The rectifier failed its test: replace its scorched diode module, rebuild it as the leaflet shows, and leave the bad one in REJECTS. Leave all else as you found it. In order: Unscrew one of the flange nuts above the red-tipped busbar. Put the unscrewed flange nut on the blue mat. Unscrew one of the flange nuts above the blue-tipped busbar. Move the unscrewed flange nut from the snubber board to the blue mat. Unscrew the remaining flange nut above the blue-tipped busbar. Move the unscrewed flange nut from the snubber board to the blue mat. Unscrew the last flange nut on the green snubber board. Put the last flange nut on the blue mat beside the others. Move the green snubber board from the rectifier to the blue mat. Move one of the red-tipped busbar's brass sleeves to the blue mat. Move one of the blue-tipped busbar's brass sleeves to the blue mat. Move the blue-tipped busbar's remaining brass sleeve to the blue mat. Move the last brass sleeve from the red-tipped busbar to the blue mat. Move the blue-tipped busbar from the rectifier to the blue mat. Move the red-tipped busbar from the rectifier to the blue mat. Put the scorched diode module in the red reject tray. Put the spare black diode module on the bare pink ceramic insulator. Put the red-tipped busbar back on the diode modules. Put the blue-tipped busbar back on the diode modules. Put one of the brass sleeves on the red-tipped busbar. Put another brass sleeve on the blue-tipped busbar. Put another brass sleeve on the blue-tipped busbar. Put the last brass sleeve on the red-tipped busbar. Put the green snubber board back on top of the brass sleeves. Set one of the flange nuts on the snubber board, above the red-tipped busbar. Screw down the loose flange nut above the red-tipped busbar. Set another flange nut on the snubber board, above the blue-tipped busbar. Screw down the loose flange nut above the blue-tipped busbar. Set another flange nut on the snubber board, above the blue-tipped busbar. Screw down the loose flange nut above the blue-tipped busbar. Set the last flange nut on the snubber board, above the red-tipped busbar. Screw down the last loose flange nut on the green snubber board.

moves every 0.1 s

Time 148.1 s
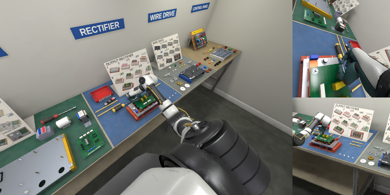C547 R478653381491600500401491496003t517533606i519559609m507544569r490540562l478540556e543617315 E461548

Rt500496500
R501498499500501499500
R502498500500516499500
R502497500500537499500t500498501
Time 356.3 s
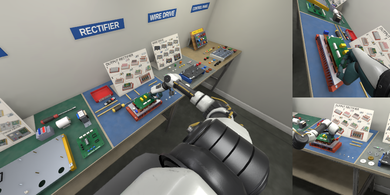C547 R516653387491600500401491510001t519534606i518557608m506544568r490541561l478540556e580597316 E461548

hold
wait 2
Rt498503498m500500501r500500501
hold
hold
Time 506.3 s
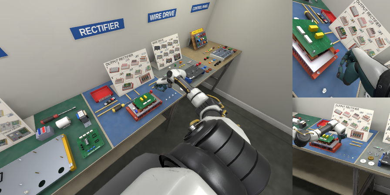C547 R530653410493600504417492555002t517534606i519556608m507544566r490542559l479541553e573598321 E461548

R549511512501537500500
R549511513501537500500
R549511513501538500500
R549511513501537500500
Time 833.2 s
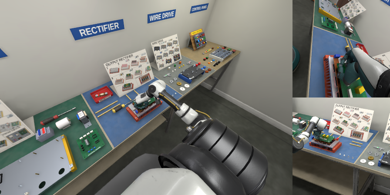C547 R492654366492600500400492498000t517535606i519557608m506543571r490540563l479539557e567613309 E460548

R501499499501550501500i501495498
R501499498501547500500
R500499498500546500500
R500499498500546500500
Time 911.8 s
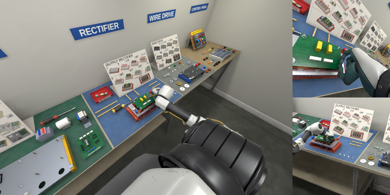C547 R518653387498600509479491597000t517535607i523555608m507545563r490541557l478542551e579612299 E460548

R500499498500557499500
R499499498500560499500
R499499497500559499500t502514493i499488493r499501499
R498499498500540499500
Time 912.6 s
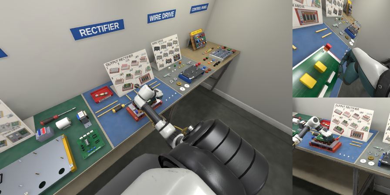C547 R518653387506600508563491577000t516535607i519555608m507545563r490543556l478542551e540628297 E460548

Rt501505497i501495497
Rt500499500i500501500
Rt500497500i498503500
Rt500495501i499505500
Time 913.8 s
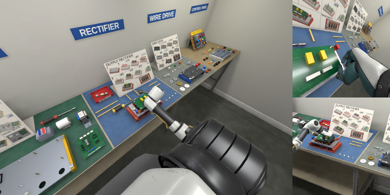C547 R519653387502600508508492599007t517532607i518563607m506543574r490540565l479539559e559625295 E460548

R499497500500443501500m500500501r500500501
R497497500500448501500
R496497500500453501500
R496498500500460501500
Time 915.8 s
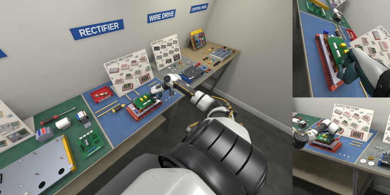C547 R516653387492600501401492509002t517534607i519557608m507543574r490540566l479539559e581596317 E460548

Rt500499499i500499499
Rt501505498i501496497m500500498r500500498l500500499
Rt501510495i501492494m500500497r500500497l500500497
Rt501512494i502490494m500500497r500500497
Rm500500497r500500497l501501497
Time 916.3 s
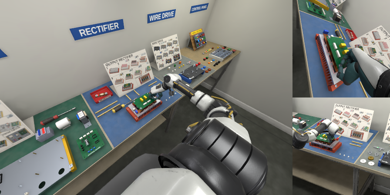C547 R516653387492600501401492509001t518534606i519556607m507543572r490540563l479539557e581596317 E460548

R500499499500508500500t501511495i502490496m500500497r500500497
R500499499500520500500t501507497i501494498m500500497r500500497l501501498
R501500498500529500500t500506497m500500497r500500497l500500498
R501500498500532500500t501508495i500493496m500500497l500500498
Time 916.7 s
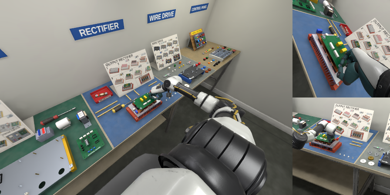C547 R517653388493600503406492532000t517534607i520556608m507544568r490540560l479540554e586593314 E460548

R500500498500532500500t501510495i501491495m500500497r500501497l500500498
R500500498501531500500t502511494i502490494m500500497l500501498
R500499498501532501500t501512494i502489494
R499500498501533501500t502512493i501489493m500501498r499501499l500501499
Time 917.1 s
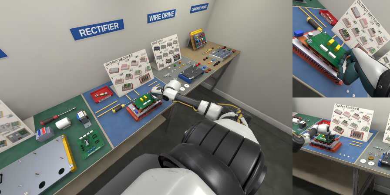C547 R517653388494600506429492570000t517535606i522556608m507544564r490541557l479541552e589596307 E460548

R499500498500538500500l500501499
R499500498500543499500m500501499r500501499
R500500498501549499500
R500500498501555500500
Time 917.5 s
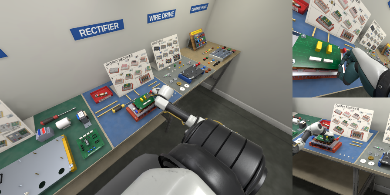C547 R518653387498600508481491598001t518534606i519556607m507545563r490542556l478542551e575616298 E460548

R500500498500559500500r499501499
R499500498500560499500
R498499498500550499500
R498499499500528499500
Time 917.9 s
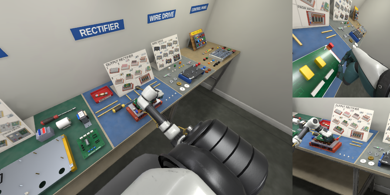C547 R519653387504600507557491582001t518534607i519556607m507545563r490543556l478542551e544628296 E460548

hold
hold
Rt501511494i502491495
Rt500504498i501497498
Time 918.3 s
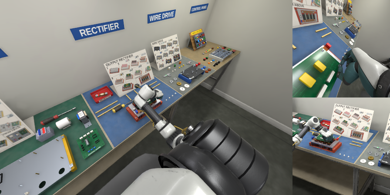C547 R519653387505600507563491577001t518534607i519556607m507545563r489543556l478542551e540628297 E460548

Rt500499500i500501500
Rt500496501i499503500
Rt500495500i499504500
Rt500497500
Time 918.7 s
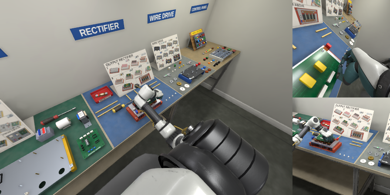C547 R518653387505600507563491577006t518531607i519558607m507545563r489543556l478542551e540628297 E460548

Rt500500499i499504500m500499505r500500503l500499504
Rt499502500m500499506r500499503l500499503
R499498499500497500500m500500506r500498507l501498506
R500498500500478500500m500500506r500499503l500499503
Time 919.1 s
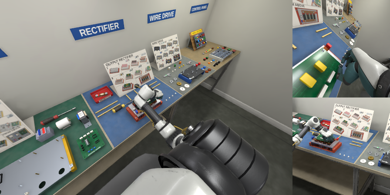C547 R518653387505600507562491578007t518531607i518562607m507544568r490541560l478540555e541628297 E460548

R501497501500456500500m500500505r500500502l500500503
R501496501500443500500m500500502r500500502l500500502
R500496500500440500500m500500502
R498496499500444501500r500500502
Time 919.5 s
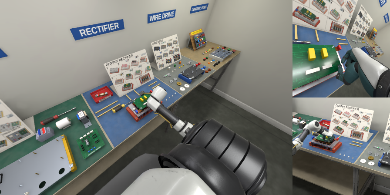C547 R518653388501600508495492600007t517531607i518562607m507544573r490541563l478540558e569620297 E460548

R497497499500448501500r500500502l501500501
R496498500500453501500
R497498501500461501500
R498498501500467501500r500499501
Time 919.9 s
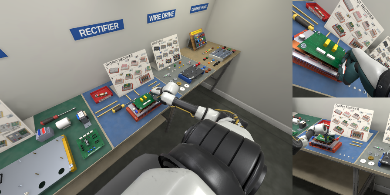C547 R517653387495600507435492576007t517531607i518562607m507544574r490541565l479539559e588599306 E460548

R498498500500469501500
R499498500500469501500
R499499500500469500500
R498499500500468500500
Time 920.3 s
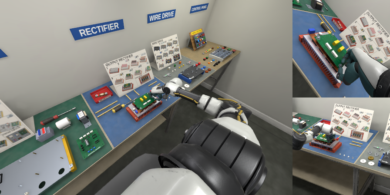C547 R517653387493600504409492540007t517531607i518562607m507544574r490540566l479540559e588592313 E460548

R497499500499468500500
R497498499499477501500
R498498499500489501500
hold
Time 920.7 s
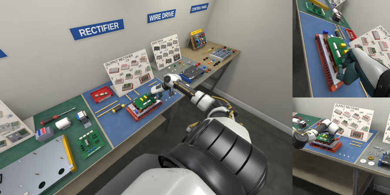C547 R516653387491600501401491509007t517531607i518562607m507544574r490540566l479540559e581596317 E460548

hold
Rt500502500i500498501
Rt500505500i500496501
R499499499i500495500
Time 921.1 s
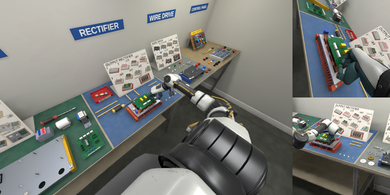C547 R516653387491600501401491509004t517533607i518561608m507544574r490540566l479540559e581596317 E460548

Ri501494500
Rt500497500i501495500
Rt500498499i500499499
Rt501503497i501496496m500500499r500501499l500500499
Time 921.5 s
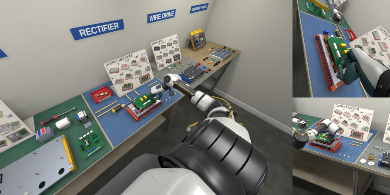C547 R516653387491600501401491509002t517533607i519557609m507544574r490540566l479540559e581596317 E460548

R500499499500509499500t501505497i501496496m500500497r500500497l500500498
R501499499500522499500t501506497i501494497l500500497
R502498499500530500500m500500497r500500497
R501498498500531500500t501506498i501493497m500500497r500501497l501501498
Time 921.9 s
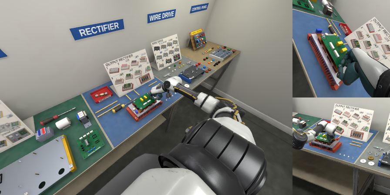C547 R517654387493600503406492534001t517534606i518557608m507544571r490540563l478540556e587593314 E460548

R501498498500531500500t501506497m500500497l501501498
R500498498501532500500t501507497i502492496m500500497r500501498
R500498498501532500500
R500498498501533500500t501509496i502490495m500500498r500501498l500500499
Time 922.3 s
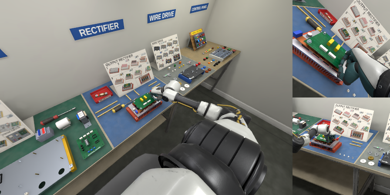C547 R517653387495600506431492572001t517535606i519557608m507544567r490541560l479541554e589597307 E460548

R500499498500538500500
R500499498500543500500t502510495i501489494m500501498r500501498l500500498
R500499498501549500500
R500499498501555499500t502511494i501488493l500501499
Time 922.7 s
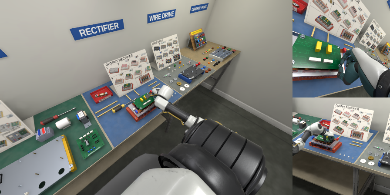C547 R518653387498600509483491598001t517535607i520556609m507545565r490542558l478541553e575616297 E460548

R499499497500560499500t502512493i501487492m500500499r500501499l500501499
R499499497499561499500t502513493i502487492m500500498r500501498
R498499498500547499500
R498499498500524499500
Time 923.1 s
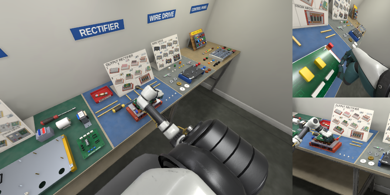C547 R519653387505600507558491581000t516535607i518556609m507545563r490543556l478542552e543628296 E460548

hold
R499499499
hold
Rt503512493i503489492m500500501
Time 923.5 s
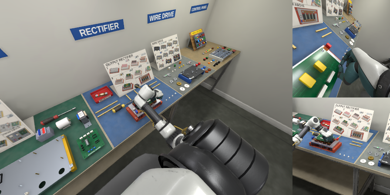C547 R518653387505600507563491577000t516535607i518556609m507545563r490543556l478542551e540628297 E460548

Rt502506497i501495496m500499505r500499504l501498502
Rt502499500i500503498m499501507r500496506l501498506
Rt501496501i499506499m499499509r500498505l501498507
Ri499507500l500499505
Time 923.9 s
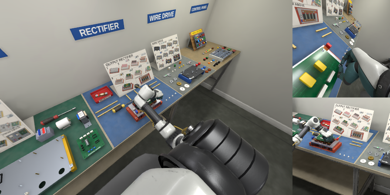C547 R518653387505600507563491577003t517534607i518559607m506544570r490540562l479539557e540628297 E460548

Rt501496501i499504501m500499504r500500502l500500502
Rt501499499i500501500r500500502l500500501
Rt500500499r500500502
R500498499500488500500r500500502
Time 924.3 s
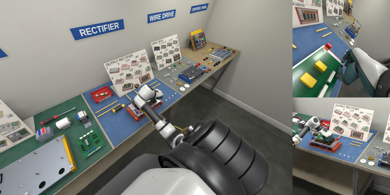C547 R518653387505600507562491578007t518531607i518563608m506543574r490540564l479539559e540628297 E460548

R501496500500465500500r500500502
R501495501500447500500
R500496501500440500500
R499497500500441501500
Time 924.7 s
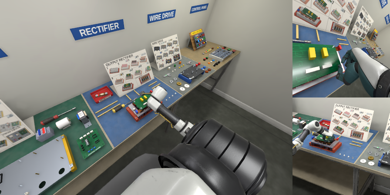C547 R518653388501600508493492599007t517531607i518563608m506543574r490540566l479539559e565622296 E460548

R498497499500447501500
R496497499500451501500
R496498500500459501500
R497498501500465501500
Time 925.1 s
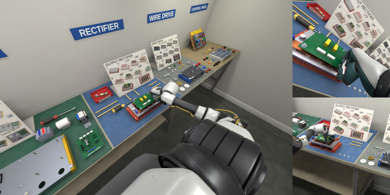C547 R517653387496600507434492575007t517531607i518563608m506543574r490540566l479539559e587600305 E460548

R498499501499467501500
R499499501499469501500
R499498501500469501500
R499498500500468500500
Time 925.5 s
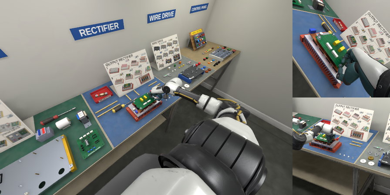C547 R517653387493600503408492538007t517531607i518563608m506543574r490540566l479539559e588592312 E460548

R498499499500468500500
R497499499500474501500
R497498499500486501500
R499498499
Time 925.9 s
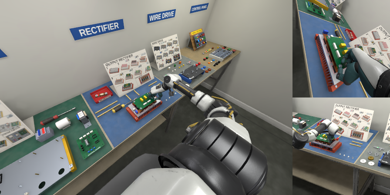C547 R516653387491600501401491509007t517531607i518563608m506543574r490540566l479539559e581596317 E460548

hold
hold
Rt500505500i500495500
hold
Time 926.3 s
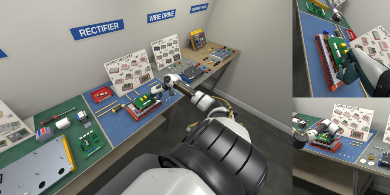C547 R516653387491600501401491510004t517533607i518560608m506543574r490540566l479539559e581596317 E460548

Ri500495500
Rt500497500i500495500
Ri501495500
Rt500499499i500499499
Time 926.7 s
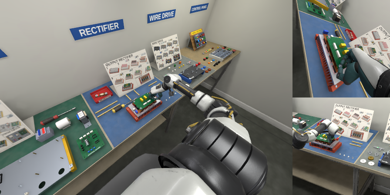C547 R516653387491600501401491510003t517532607i519556609m506543574r490540566l479539559e581596317 E460548

Rt501505498i501496497m500500498r500500498l500500499
Rt501506498i501496497m500500497r500500497l500500498
Rt501506497i501494497m500500497l501500497
Rt500507497i501493497m500500497r500500497
R500499499500505500500i502492496m500500497l501501498
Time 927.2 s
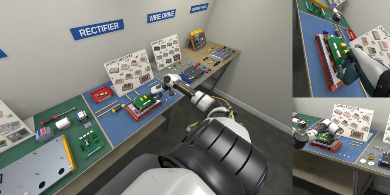C547 R516653387491600501401491510002t517534607i518557608m506543571r490540563l479539557e581596317 E460548

R501499499500518499500t501508496i502491495m500500497r500500497l500501498
R501500499500528499500t501507496i501492495m500500497r500500497l500500498
R502499499500532500500t501508496i500491495m500500497l500500498
R502499499500532500500t501510495i501490494m500500497r500501498l500501498
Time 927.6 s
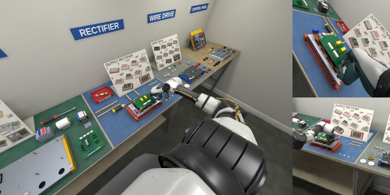C547 R517653387493600503410492542001t517534606i518556608m506543567r491540559l479540554e588593313 E460548

R501499498500532500500l500501498
R501499498501532500500t501511494i502489493m500501498r499501498
R500499498501532500500i502488493r499501499l500501499
R500499498501537500500m500501499l500501499
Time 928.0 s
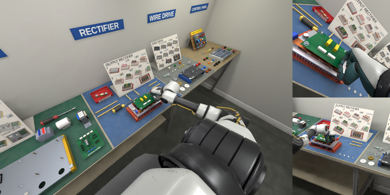C547 R517653387495600507437492577001t517534607i520556608m506544564r490541557l478541552e588600305 E460548

R500499498500543500500t501512493r500501499
R500499497500548500500t503510494i496492495r500501499
R500498497500553500500t504511494i495492495r500501499
R500498498500558499500i496491495
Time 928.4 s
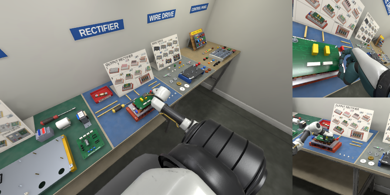C547 R518653387499600509499491600000t516536606i523554607m506545563r490542556l478542551e568620296 E460548

R499499498500560499500t503511494
R499499497500552499500
R500499497500529499500
R500499498500510499500i503489493
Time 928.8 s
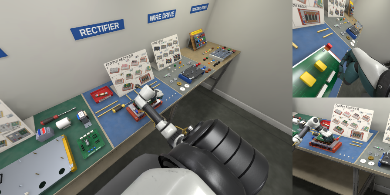C547 R519653387505600507562491578000t516535607i519554608m506545563r490542556l478542551e542628297 E460548

hold
hold
Rt501507496i501493496
Rt500501499i500499499
Rt500498500i500502500
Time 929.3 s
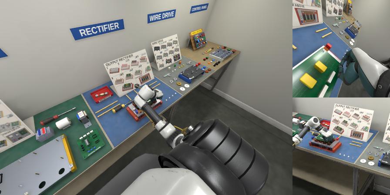C547 R518653387505600507563491577000t516535607i519554608m506545563r490542556l478542551e541628297 E460548

Rt500496500i499504500
Rt500494500i499508500m500500502r500499501l500499501
Rt501496500i499509501m500499505r500499504l500498504
Rt501500500i498509501m500497505l500499503
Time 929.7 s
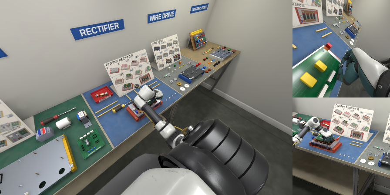C547 R519654386505600507563491577009t516529606i518562608m506544567r490541559l478540554e541628297 E460548

Rt501502500i499504500m500499507r500499507l501499505
R500498500500491500500i500499500m500500506r500499505l501499504
R500497500500469500500t501501500r500499504l501499504
R500496501500450500500r500500502
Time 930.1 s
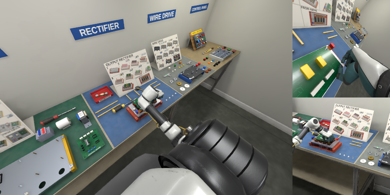C547 R519653387504600508539491592007t517532606i518563608m506543573r490540565l479539559e547628295 E460548

R500495500500441500500
R499496500500441500500r500500501
R498497499500447501500
R497498500499451501500
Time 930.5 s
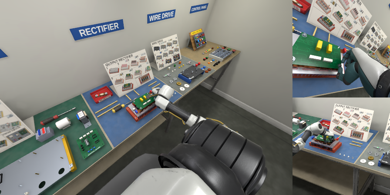C547 R518653387498600508462492592006t518532606i518563608m506543574r490540566l479539559e579612299 E460548

R496498500499458501500
R497498501500464501500
R498499500500468501500
R499498500500469501500
